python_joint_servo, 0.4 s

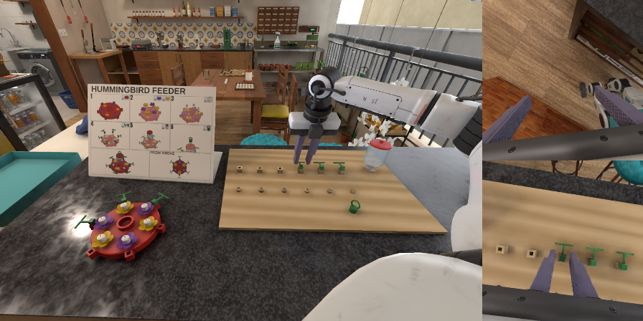R joints 120 84 -116 91 -95 86 -133, 437 -571 60, 15 -13 -98, -66 -75 0, 28. L joints 0 128 18 97 131 -100 17, 352 408 278, 0 0 -100, 0 -100 0, 128. Torso joints 370. Base. Head -40 34. Camera 138 -57 437, 63 -53 -56, -65 -76 0
right.servo_j([2.099, 1.466, -2.028, 1.580, -1.664, 1.500, -2.313])
right.gripper.move(0.028)
left.servo_j([0.008, 2.240, 0.319, 1.695, 2.288, -1.744, 0.301])
left.gripper.move(0.128)
torso.move(0.370)
base.move(0.000, 0.000, 0.000)
head.move(-0.702, 0.599)

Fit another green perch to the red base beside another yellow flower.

right.servo_j([2.063, 1.470, -2.040, 1.586, -1.672, 1.453, -2.297])
head.move(-0.700, 0.599)
